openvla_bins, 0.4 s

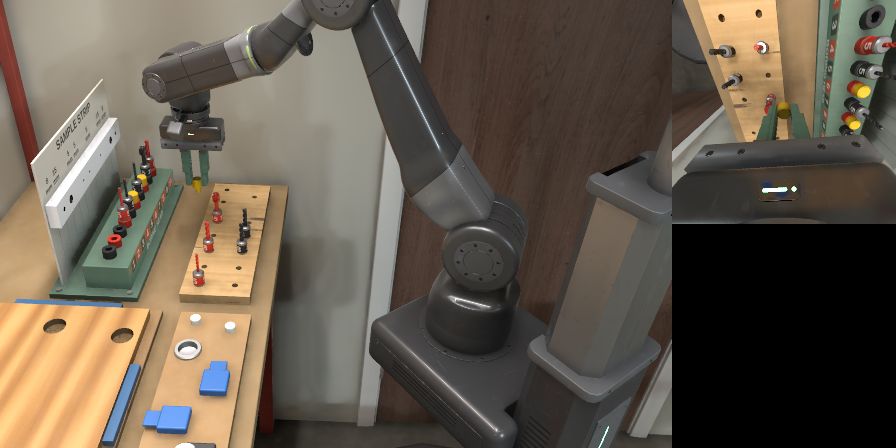R -269 -89 1231, -4 82 57, -100 -4 -1, 18. Camera 1615, 5 -82 -56

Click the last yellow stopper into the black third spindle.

81 153 79 128 128 128 0
